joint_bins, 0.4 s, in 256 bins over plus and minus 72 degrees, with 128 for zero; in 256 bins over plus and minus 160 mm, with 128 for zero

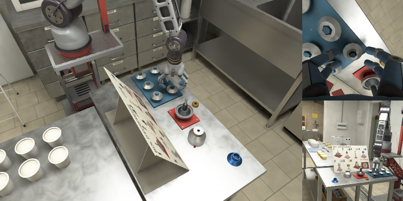R joints -44 45 115 0 20 -5, 541 348 918, 0 0 -100, 65 76 1, 60, tips 18 -38 139, 18 38 139, -18 37 139, -18 -38 140. Torso joints 559. Base. Camera 1150 -108 1657, -58 32 -75, 49 87 -1

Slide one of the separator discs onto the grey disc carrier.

128 134 126 128 123 128 102 128 130 126 128 123 123 128 123 123 128 134 123 128 128 128 128
